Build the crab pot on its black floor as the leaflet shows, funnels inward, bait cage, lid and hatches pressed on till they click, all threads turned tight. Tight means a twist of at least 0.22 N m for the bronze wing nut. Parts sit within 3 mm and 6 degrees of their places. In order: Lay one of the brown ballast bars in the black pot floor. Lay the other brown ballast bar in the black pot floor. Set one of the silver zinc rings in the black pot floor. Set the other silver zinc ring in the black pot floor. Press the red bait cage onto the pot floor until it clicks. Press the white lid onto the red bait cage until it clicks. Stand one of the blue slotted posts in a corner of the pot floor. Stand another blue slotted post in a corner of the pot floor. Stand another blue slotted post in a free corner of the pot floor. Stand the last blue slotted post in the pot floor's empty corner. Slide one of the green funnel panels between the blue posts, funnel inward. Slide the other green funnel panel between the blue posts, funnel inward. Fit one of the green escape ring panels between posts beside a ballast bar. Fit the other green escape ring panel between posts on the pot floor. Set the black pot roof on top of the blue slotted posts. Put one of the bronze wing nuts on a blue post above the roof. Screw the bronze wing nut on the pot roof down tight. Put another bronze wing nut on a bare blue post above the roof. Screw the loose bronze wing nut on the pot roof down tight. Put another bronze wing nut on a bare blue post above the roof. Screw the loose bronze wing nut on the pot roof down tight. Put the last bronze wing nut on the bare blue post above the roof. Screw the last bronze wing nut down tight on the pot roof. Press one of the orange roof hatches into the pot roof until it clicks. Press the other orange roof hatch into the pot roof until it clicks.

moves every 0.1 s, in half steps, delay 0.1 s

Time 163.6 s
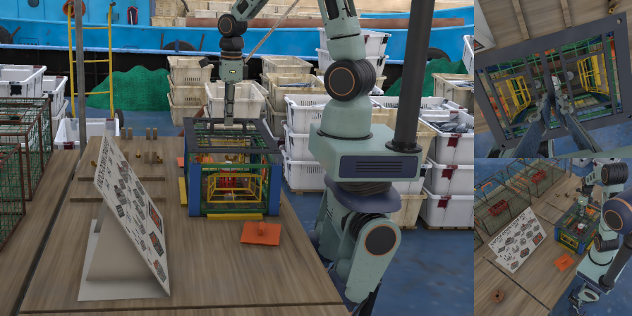C518 R499612690500600500487500599011e551482652

hold
hold
R500504500
R500514500
R500516500
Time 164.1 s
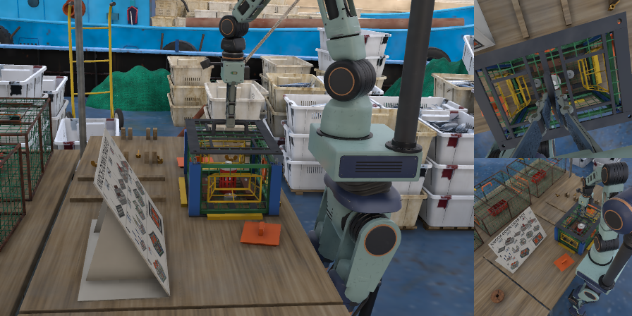C518 R500613690500600500488500599011e551483652

R500514500
R500514500
R500516500
R500514500
R501512499
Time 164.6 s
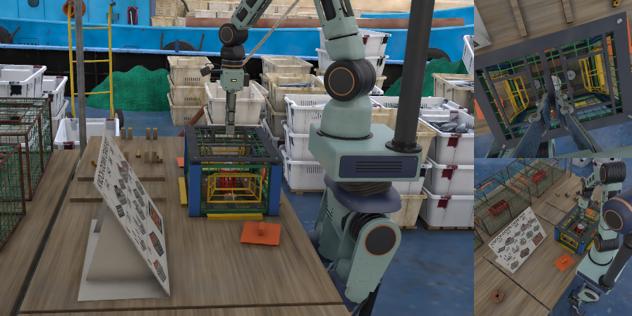C518 R500619690500600500488500599011e548484655

R500506500
R500500500
hold
hold
R500504500500500500512
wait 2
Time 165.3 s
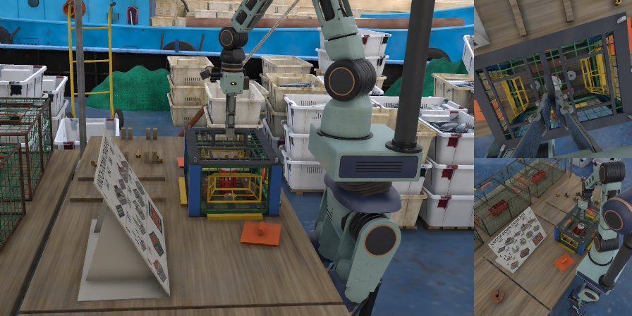C518 R500621690500600500488500599012e546485656

hold
R501490499
R500472500
R496454516
R493448541500502500500
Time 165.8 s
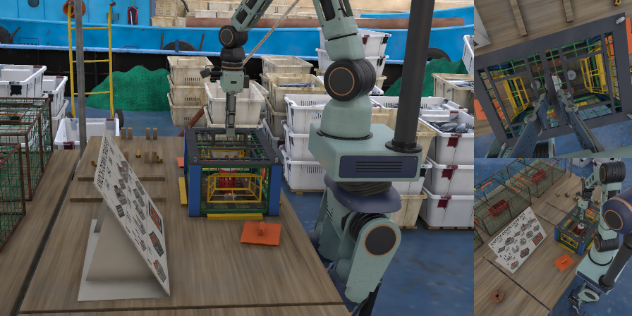C518 R500618690500600500488500599023e548484655

R491458572500508500509
R490476599500516500500
R491496615499524499500
R494510617500528500500e468534567
R498520616501530501500
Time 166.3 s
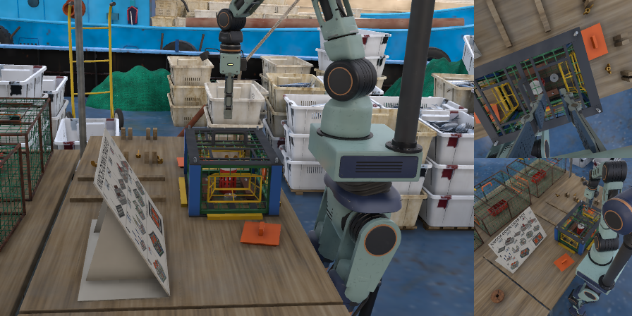C518 R497610711501600499499501600032e546487661

R502528615503530500500
R504538610503530500500
R504548607501526501500
R508560600501522501500
R509572593503516500500
